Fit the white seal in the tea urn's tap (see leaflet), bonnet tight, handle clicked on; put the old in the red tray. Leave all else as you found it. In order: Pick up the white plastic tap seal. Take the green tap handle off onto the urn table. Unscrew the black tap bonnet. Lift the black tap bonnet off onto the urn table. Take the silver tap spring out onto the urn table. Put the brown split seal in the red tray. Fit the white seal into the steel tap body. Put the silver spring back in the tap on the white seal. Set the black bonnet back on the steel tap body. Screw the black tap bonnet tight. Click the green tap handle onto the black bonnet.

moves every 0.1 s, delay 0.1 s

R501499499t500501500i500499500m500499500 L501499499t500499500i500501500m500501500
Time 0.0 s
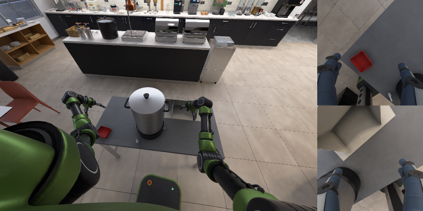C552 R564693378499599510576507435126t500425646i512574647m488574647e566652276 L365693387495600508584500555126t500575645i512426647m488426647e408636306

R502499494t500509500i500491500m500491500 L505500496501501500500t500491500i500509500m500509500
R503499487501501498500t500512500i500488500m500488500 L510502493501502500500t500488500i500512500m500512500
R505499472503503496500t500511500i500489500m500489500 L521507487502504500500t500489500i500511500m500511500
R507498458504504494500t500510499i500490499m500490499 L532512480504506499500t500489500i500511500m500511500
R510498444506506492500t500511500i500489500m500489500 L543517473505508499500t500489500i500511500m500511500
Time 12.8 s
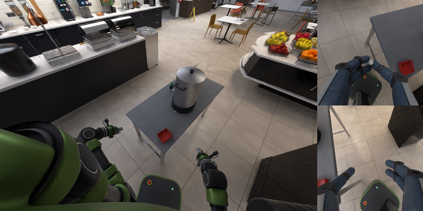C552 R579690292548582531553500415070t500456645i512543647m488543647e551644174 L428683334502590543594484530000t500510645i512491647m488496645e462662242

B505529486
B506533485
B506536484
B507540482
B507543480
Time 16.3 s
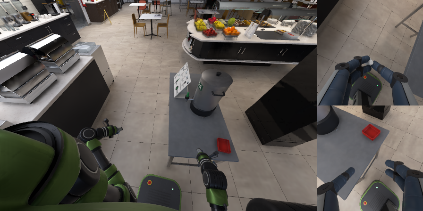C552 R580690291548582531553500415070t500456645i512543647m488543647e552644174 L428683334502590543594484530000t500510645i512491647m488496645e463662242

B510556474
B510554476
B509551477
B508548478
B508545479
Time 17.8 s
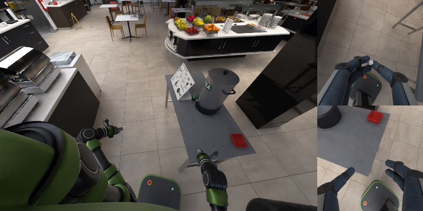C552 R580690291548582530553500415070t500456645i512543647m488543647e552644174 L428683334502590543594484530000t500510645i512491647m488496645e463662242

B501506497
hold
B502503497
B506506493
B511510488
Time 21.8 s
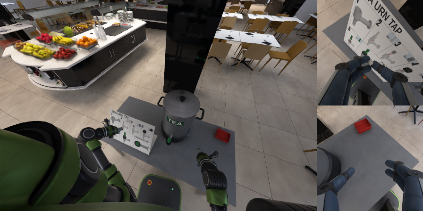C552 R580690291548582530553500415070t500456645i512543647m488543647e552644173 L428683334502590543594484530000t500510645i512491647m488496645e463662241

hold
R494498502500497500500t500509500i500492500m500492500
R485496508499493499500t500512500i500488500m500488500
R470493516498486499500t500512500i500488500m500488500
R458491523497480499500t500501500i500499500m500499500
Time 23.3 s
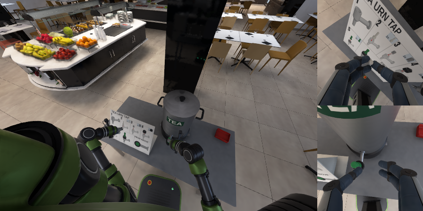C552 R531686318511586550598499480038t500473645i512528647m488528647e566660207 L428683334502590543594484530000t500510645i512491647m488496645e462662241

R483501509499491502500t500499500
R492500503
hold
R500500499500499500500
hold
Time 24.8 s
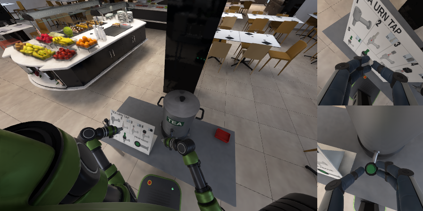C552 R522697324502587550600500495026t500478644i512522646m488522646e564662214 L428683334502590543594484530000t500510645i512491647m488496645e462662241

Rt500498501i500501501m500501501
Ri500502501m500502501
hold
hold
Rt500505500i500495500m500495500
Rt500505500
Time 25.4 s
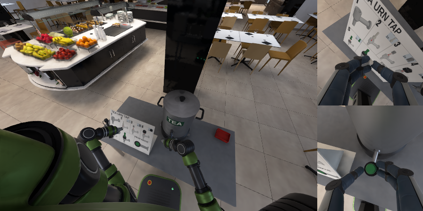C552 R522700324502587550600500496028t500477645i512522647m488522647e564662214 L428683334502590543594484530000t500510645i512491647m488496645e462662241

Rt500505500i500495500m500495500
Rt500505500i500495500m500495500
Rt500505500i500495500m500495500
Rt500505500i500495500m500495500
Rt500505500i500499500m500495500
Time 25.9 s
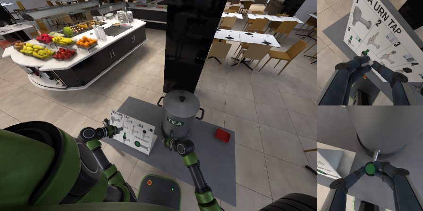C552 R522700324502587550600500496013t500485646i512516647m488515647e564662214 L428683334502590543594484530000t500510645i512491647m488496645e462662241

Rt500499500m500497500
Rt500508496i500492497m500494497
Rt500516492i500485494m500488494
Rt500517492m500488494
hold
R500498499
R500495499
R501491499m500489496
R502485499t500516493i500486494
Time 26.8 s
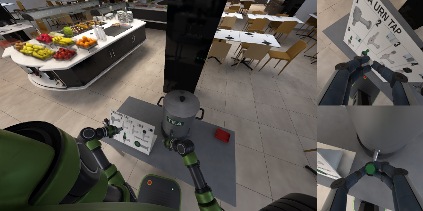C552 R522700324502587550600500496009t500487645i512514647m488512646e564662214 L428683334502590543594484530000t500510645i512491647m488496645e462662241

R507482495500502500500t500518492i500484493m500487495
R515485490500503499500
R525493484499506498500i500483493
R535505479498509496500
R541520475496511495500
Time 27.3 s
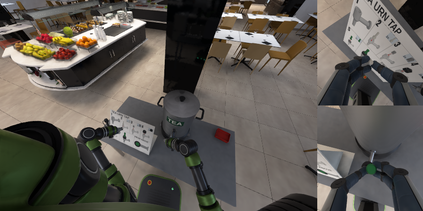C552 R526694322504587550600499492008t500488644i512514647m488512646e565662211 L428683334502590543594484530000t500510645i512491647m488496645e463662241

R542534475495512495500
R539545476494510496500
R536552478495507497500
R535555480496503498500t500518491i500482492m500486494
R535556481
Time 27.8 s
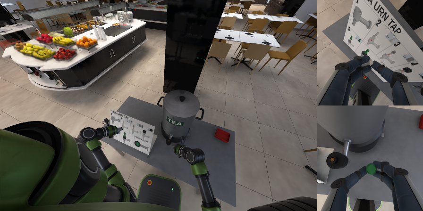C552 R543708312516589542597493478008t500488644i512514647m488512646e563658199 L428683334502590543594484530000t500510645i512491647m488496645e462662242

R535555482499500500500t500519491m500485494
R533554483499500501500t500520490i500480491m500484493
R528549486499500502500
R521543490
R513534494
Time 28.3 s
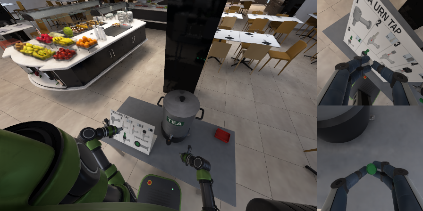C552 R557732305516591539597493478008t500488644i512514647m488511646e554657197 L428683334502590543594484530000t500510645i512491647m488496645e462662242

R506525496t500514494i500485494m500489495
R502516498t500513494
R500509499
R500504500m500490496
hold
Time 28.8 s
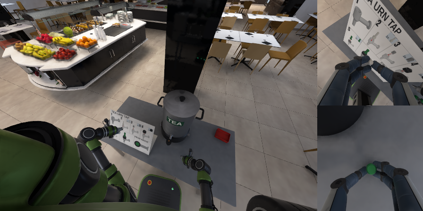C552 R560742303515591539597493478008t500487644i512514647m488511646e551658199 L428683334502590543594484530000t500510645i512491647m488496645e462662242

hold
hold
Rt500507497i500492497m500495498
Rt500499500i500499500m500499500
R500499499t500499500i500502500m500502500
Rt500498500i500503500m500503500
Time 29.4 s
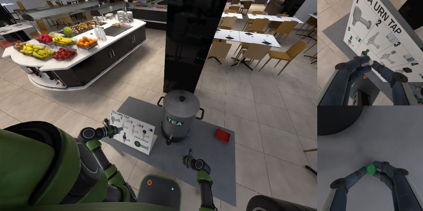C552 R561743303515591539597493478009t500486645i512514647m488511646e551658200 L428683334502590543594484530000t500510645i512491647m488496645e462662242

Rt500497500i500504500m500504500
Rt500492500i500508500m500510500
Rt500483500i500515499m500517500
Rt500478501i500520500m500523501
hold
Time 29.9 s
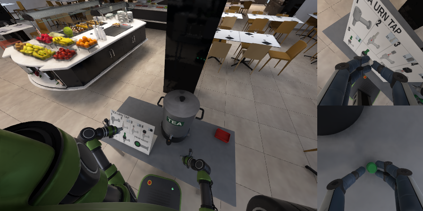C552 R561743303515591539597493478027t500478645i512523647m488521646e551658199 L428683334502590543594484530000t500510645i512491647m488496645e462662242

Ri500510500m500511500
Rt500496500
hold
hold
R500498500
R500496500
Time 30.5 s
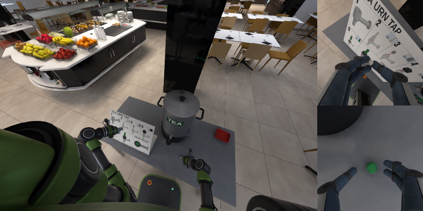C552 R561743303515591539597493478061t500460646i512539647m488539647e551658199 L428683334502590543594484530000t500510645i512491647m488496645e462662242

R500493500
R500487499
R499480500
R496472501499503502500
R491464504497507504500
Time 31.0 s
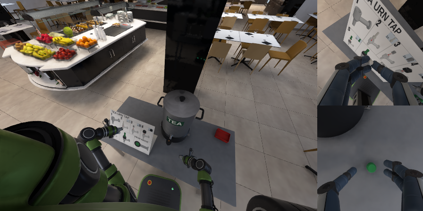C552 R560739303515591539597493478062t500460646i512539647m488539647e551658198 L428683334502590543594484530000t500510645i512491647m488496645e462662242

R484457508496511505500
R478452512495515505500
R473447514494517502500
R472443515495517498500
R471441514495516494500
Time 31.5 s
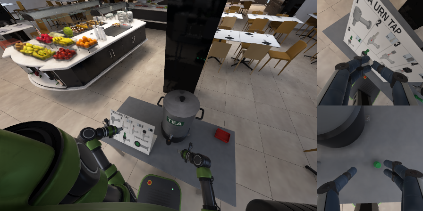C552 R554721307516594531593496463062t500460646i512539647m488539647e557658197 L428683334502590543594484530000t500510645i512491647m488496645e462662242

R472440515496515491500
R470445515496516491500
R466454516496517493500
R461470517496520496500
R456489520495522498500
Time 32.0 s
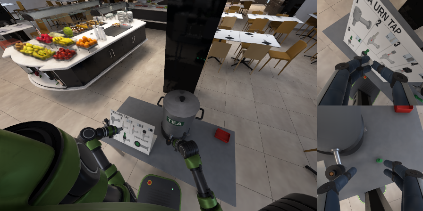C552 R541697313532593520581484443062t500460646i512539647m488539647e565662213 L428683334502590543594484530000t500510645i512491647m488496645e462662242

R455506522494523498500
R458517524493522495500
R466519521493519494500
R476517517494514494500
R486511510497509495500
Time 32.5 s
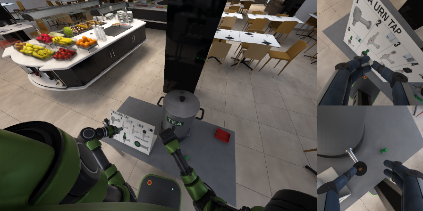C552 R524698322541591499558473423062t500460646i512539647m488539647e555664237 L428683334502590543594484530000t500510645i512491647m488496645e463662241

R494506504
hold
hold
hold
hold
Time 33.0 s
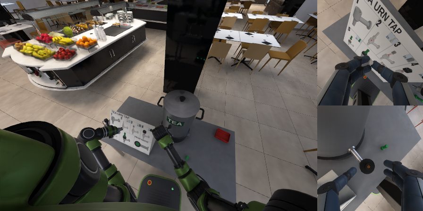C552 R521701325545589493550468420062t500460646i512539647m488539647e551663243 L428683334502590543594484530000t500510645i512491647m488496645e463662241

R502505500t500504500i500496500m500496500
R503511501499500501500i500497500m500497500
R503520500t500515497i500489498m500489498
R503525500t500504500i500497500m500497500
R502523499t500513497i500489498m500489498
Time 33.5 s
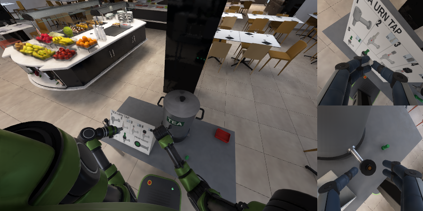C552 R521705325545589493551468420052t500465645i512535646m488535646e551663243 L428683334502590543594484530000t500510645i512491647m488496645e463662241

R501517499t500495501i500502501m500503501
R501509499t500494501m500503501
Rt500491502m500505501
Rt500496501i500503500
Rt500499500m500501500
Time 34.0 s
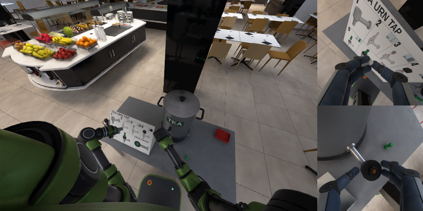C552 R522712325545589492551468420051t500465645i512533647m488533647e552663242 L428683334502590543594484530000t500510645i512491647m488496645e463662241

Rt500501500
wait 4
R500499498
hold
hold
hold
R501499499500499500500t500505500i500496500m500496500
R501499499500498500500i500495500m500495500
R501499499500497500500t500505500m500495500
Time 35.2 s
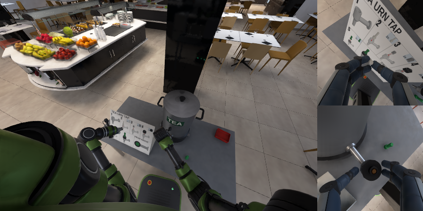C552 R522711325545589493551468420049t500467646i512533646m488533647e552663242 L428683334502590543594484530000t500510645i512491647m488496645e463662241

R500499498501496500500t500506500i500495500m500495500
R500499498501490500500t500501500i500495500m500495500
R500500497500481500500i500495500m500495500
R501500495500462500500t500507498i500496499m500496499
R502500495500445500500t500521493i500487496m500487496
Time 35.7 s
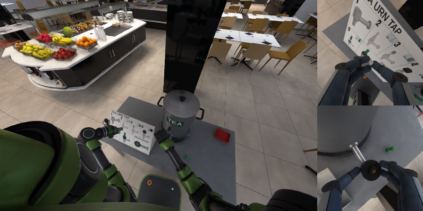C552 R522711325545589500563468429042t500469646i512529647m488527647e553663240 L428683334502590543594484530000t500510645i512491647m488496645e463662241

R503500494500433500500t500532487i500479493m500479493
R504499494500428500500t500534485i500476492m500477492
R505499494500427501500t500533486m500477492
R506499495500426501500t500532487
R506499496500426501500
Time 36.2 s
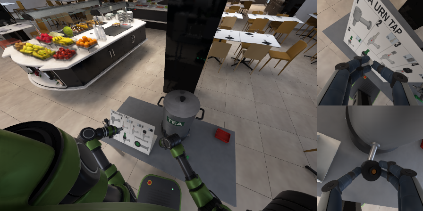C552 R522711324525589538594468513038t500472645i512527646m488526646e561664228 L428683334502590543594484530000t500510645i512491647m488496645e463662241

R507499497500427500500
R507499498500433500500
R506499499499443500500
R505499499499463500500
R504499499499481499500
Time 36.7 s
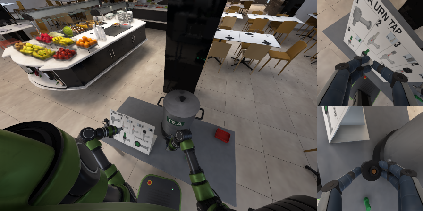C552 R523711324481589542542468585038t500472645i512527646m488526646e559664230 L428683334502590543594484530000t500510645i512491647m488496645e463662241

R503499499
hold
hold
hold
R502499499500502499500t500516495i500488497m500488497
R502499499500503499500t500501500i500499500m500499500
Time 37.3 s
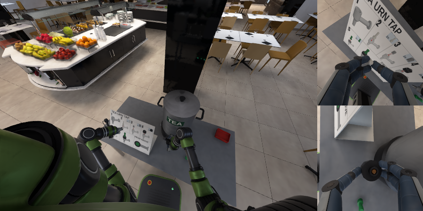C552 R523711324478589540533469589038t500472645i512527646m488526646e558664233 L428683334502590543594484530000t500510645i512491647m488496645e463662241

R502499499500506499500t500499500i500501500m500501500
R502499499500511500500t500498500i500503500m500502500
R501499498500521500500t500498500i500503500m500503500
R499499498500533500500
R497500498500547500500t500499500
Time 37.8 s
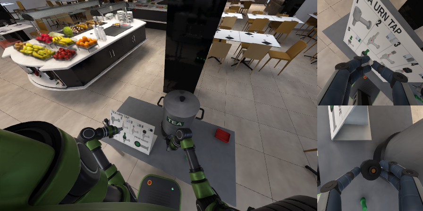C552 R523711324483589542544469584044t500468645i512530646m488529647e559664231 L428683334502590543594484530000t500510645i512491647m488496645e463662241

R496500498500558500500
R495499499500564500500
R495499500501567500500
R495499501501567501500
R495499502501568501500
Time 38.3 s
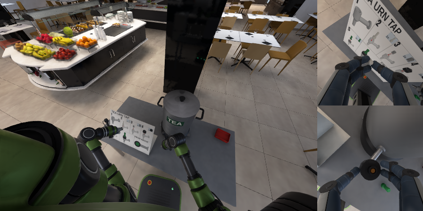C552 R522711324520589540591468526047t500467645i512531646m488531647e560664227 L428683334502590543594484530000t500510645i512491647m488496645e462662242

R496499503501568501500
R497500504501567501500
R499500503501561500500
R499499503501552500500m500502500
R500499501501535500500i500501500
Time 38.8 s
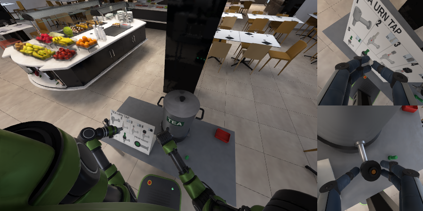C552 R522711325545589507573468439047t500467645i512531646m488531647e555664237 L428683334502590543594484530000t500510645i512491647m488496645e463662241

hold
Rt500499500
R500499498500501500500
hold
hold
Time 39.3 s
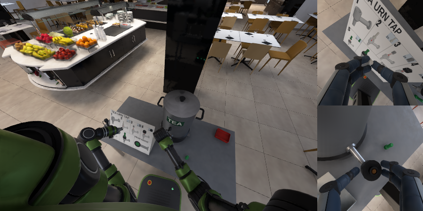C552 R522711325545589493551468420048t500467645i512532646m488532647e552663242 L428683334502590543594484530000t500510645i512491647m488496645e463662241

R501500499500499500500t500504500i500495500m500495500
R501500499500498500500
R501500499500497500500t500504500m500495500
R500499498500496500500t500504500i500501500m500495500
R500499498500490500500t500505499i500496499m500496499
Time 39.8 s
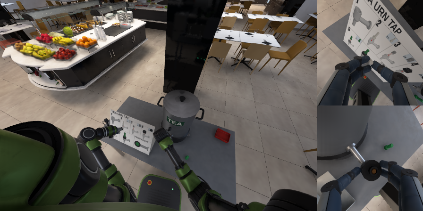C552 R522711325545589494552468421042t500470645i512529647m488529647e552663242 L428683334502590543594484530000t500510645i512491647m488496645e463662241

R500499498500481501500t500517495i500486496m500487496
R500499496500462501500t500527489i500477493m500478493
R501499494500445500500t500530487i500475492m500475491
R501499493500433500500t500530488i500475492m500475491
R502499493500428500500t500529488
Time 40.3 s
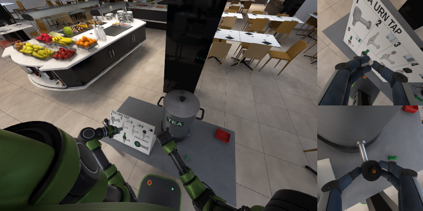C552 R522711325543589515583468454037t500473644i512527646m488527646e556664235 L428683334502590543594484530000t500510645i512491647m488496645e463662241

R503499494500427501500
R504499494500426501500
R505499495500426500500
R505499496500427500500
R505499497499433500500
